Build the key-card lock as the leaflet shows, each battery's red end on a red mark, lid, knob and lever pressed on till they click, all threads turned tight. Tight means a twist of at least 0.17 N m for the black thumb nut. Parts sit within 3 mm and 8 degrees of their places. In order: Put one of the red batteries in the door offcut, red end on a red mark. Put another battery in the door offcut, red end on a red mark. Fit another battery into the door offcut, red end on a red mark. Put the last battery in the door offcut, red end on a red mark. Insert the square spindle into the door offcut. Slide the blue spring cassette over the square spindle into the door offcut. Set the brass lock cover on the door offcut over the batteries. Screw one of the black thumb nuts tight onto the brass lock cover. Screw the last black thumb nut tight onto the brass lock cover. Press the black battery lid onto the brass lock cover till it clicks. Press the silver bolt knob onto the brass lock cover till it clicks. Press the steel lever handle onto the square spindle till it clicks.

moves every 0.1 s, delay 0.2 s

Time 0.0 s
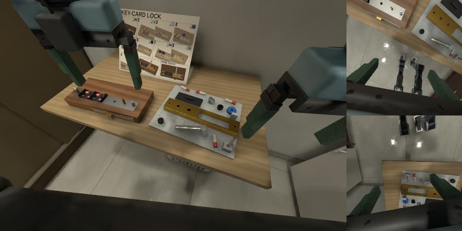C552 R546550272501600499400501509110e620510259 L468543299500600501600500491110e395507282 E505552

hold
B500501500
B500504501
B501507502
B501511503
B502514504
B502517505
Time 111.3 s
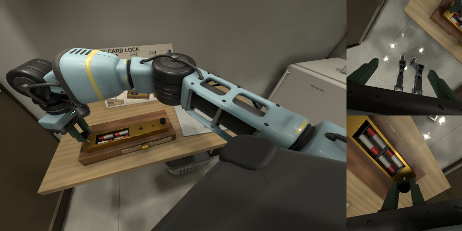C543 R424592316501600501488501401024e500539317 L427547254500600501576500565110e388510189 E460543

R500510499
R500512500500500501500
R500509501
R500505500
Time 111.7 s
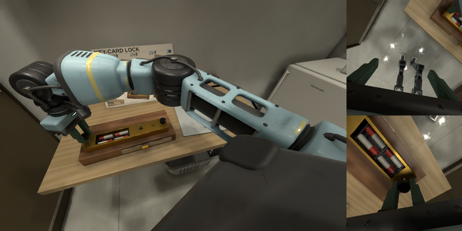C543 R424594315501600500488501401024e500540318 L427547254500600501576500565110e388510189 E460543

R500501500
hold
hold
R500500500500523500500
R500500500500546500500
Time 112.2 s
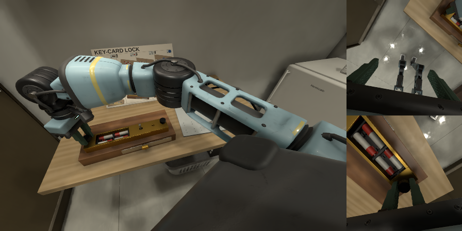C543 R424597315500600500488500401024e501541318 L427547254500600501576500565110e388510189 E460543

R500500500500554500500
R500500500500554500500
R500500500500554500500
R500500500499555500500
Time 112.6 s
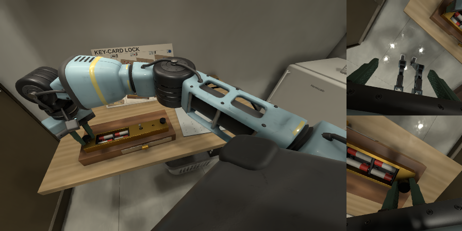C543 R424597315500600500438501421024e501541318 L427547254500600501576500565110e388510189 E460543

R500500500499555500500
R500500501500555500500e501495500
R501500501500554500500
R501500501500554500500
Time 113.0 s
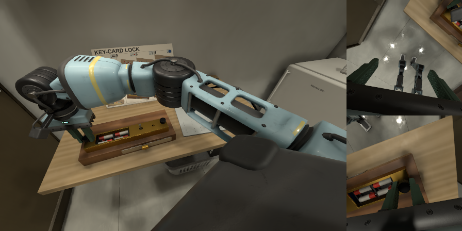C543 R424597315500600500400500492024e501541318 L427547254500600501576500565110e388510189 E460543

R501500500500555500500
R501500500500555500500
R501500500500555500500
R501500500500555500500
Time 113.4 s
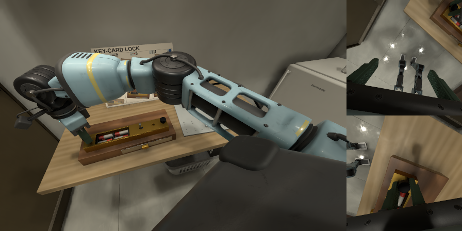C543 R424596315500600500426500568024e501538318 L427546254500600501576500565110e389509189 E460543

R501500500500555500500e499494499
R501500500500554500500
R501500500500554500500
R501500500500555500500
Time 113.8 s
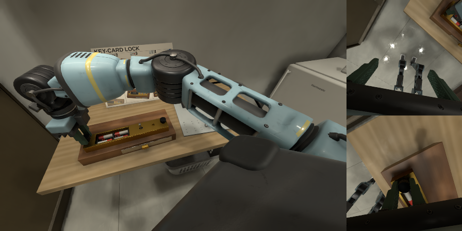C543 R424596315500600500501500600024e501537317 L427546254500600501576500565110e389509189 E460543

R501500499500555500500
R501500499500554500500
R501500499500554500500
R501500499499554500500
